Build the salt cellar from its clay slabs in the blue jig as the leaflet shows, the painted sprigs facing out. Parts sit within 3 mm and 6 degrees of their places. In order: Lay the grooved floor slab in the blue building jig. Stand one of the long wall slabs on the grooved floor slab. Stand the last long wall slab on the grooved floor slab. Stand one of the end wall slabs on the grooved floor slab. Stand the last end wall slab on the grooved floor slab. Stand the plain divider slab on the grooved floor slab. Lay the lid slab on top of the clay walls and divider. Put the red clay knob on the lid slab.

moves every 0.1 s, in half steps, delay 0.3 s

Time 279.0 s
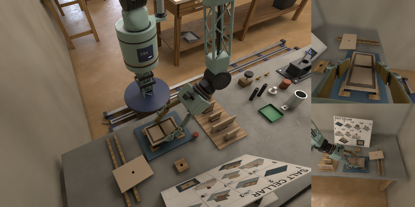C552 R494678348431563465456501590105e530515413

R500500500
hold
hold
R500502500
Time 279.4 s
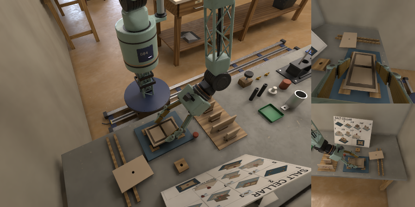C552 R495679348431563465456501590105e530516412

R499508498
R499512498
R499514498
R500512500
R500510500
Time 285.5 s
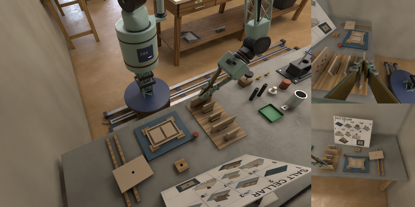C552 R549673394433567467456500590007e565509451

R500460500
R500462500
R500472500
R500482500
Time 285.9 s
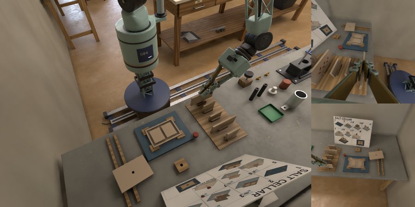C552 R549666394434567467456500590007e562504453

hold
hold
hold
R493500495
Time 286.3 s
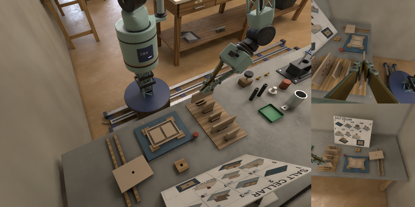C552 R549662394433567467456500590007e560501454

R483500488
R464500477
R447498468
R430500456
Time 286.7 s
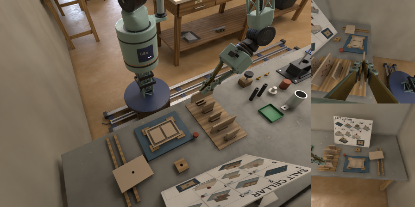C552 R547662393433567467456500590007e560501453

R420500450
R414500446
R413500444
R413500444
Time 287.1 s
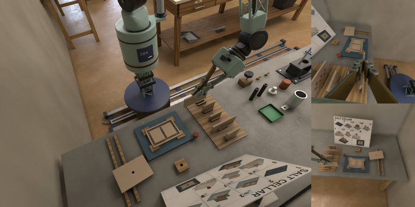C552 R534662385433567468456500590007e552499445

R413500444
R412500443
R413500444
R415504448
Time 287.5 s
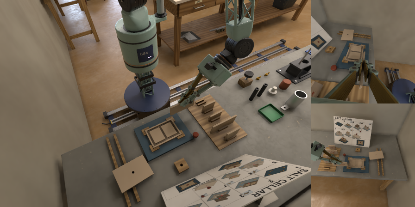C552 R516663373433567468456500590007e540498435

R421506452
R434510456
R448512465499500503500
R467514478
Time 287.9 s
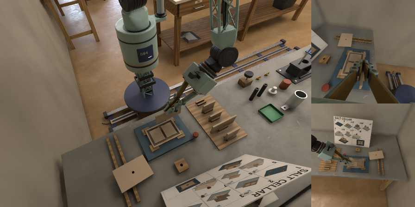C552 R498664362433567468456500590007e528498426

R483516488
R496512495
R499508498
hold
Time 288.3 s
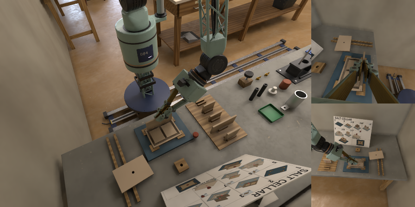C552 R490667357433567468457499590007e523501420

hold
hold
R502504499
R502510499
R501514502
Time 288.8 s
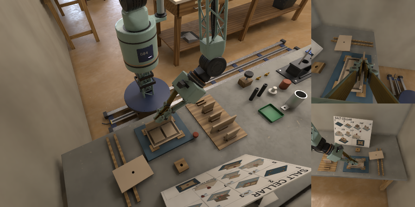C552 R490668357433567468456500590007e524501419

R501514502
R501510502
R498506501
R498502501
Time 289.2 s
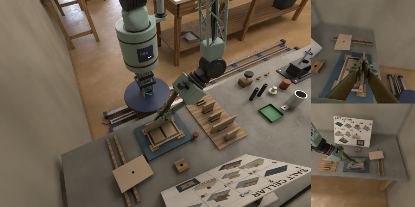C552 R490671357433566468456500590007e525504418

hold
hold
R500502500500500500517
hold
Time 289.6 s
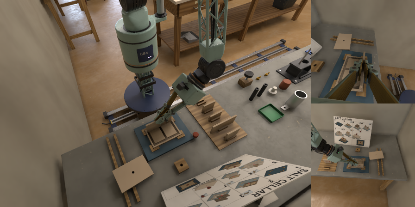C552 R490671357433567467456500590007e525504418

hold
hold
hold
hold
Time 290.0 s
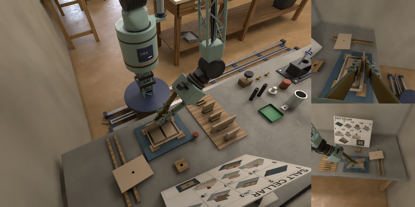C552 R490672357433567467456500590024e525504418

hold
R500498500
R500492500
R500484500
R504468500500500500512
R511446499
R535440499
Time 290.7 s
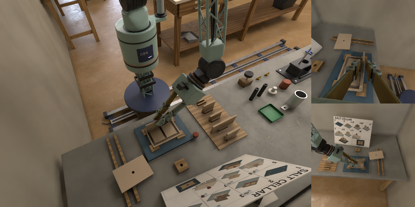C552 R490670357433567467456500590024e524503419

R572454498499502503500
R603476497
R614490496
R615498495499500503500
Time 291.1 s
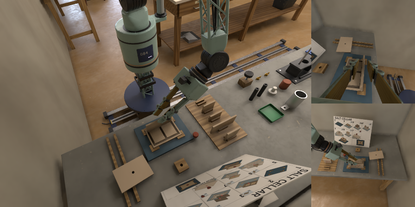C552 R497659356433567467456500590036e525496425

R617506494
R616508497498498501500
R615508495498498501500
R615506495498498501500
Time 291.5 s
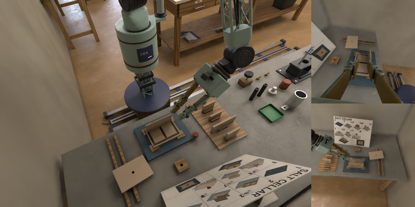C552 R518658356432566468457500590036e539502430

R615508493498498501500
R611510495
R607512495498498501500
R594514497
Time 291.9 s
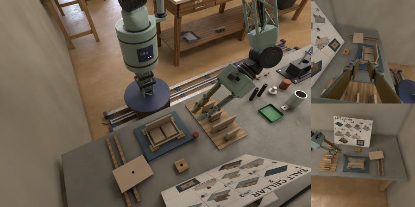C552 R545659355431565467457499590036e552511433

R576516496498496501500
R552518497
R530518497
R514514497497498499500
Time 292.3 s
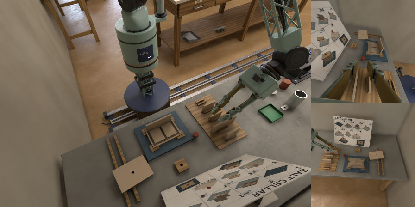C552 R563661354430564468457499590036e562522435

hold
hold
hold
R500512500
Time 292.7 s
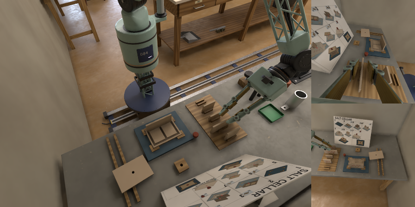C552 R569664354430563466456500590036e565526436

R500524500
R502536499
R500540500
R500534500
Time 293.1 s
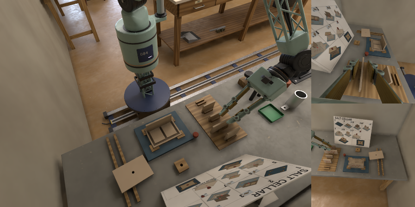C552 R569665354431564466456500590036e565527435

R500524500
R500512500
hold
hold
